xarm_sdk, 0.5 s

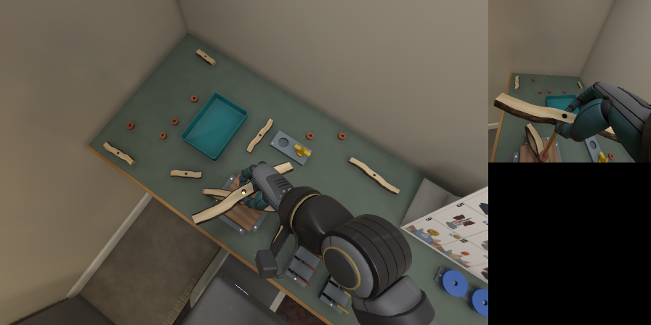R 369 237 328, -33 28 -90, 64 77 0, 10, tips 13 23 104, 13 54 106, 6 38 53. Base. Camera 334 216 729, 19 13 -97, 58 -82 0
arm.set_servo_cartesian([369.0, 237.4, 328.2, 179.8, -25.3, 140.3])
arm.set_gripper_position(106)
arm.move_thumb(12.9, 23.2, 104.2)
arm.move_index(12.8, 53.8, 105.6)
arm.move_middle(5.6, 37.8, 53.1)
base.move(0.0, 0.0, 0.0)

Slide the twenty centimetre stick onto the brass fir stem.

arm.set_servo_cartesian([368.9, 237.1, 321.8, 179.9, -25.3, 140.4])
arm.set_gripper_position(0)
arm.move_thumb(13.3, 29.8, 102.8)
arm.move_index(13.7, 47.1, 104.0)
arm.move_middle(5.6, 37.8, 53.3)
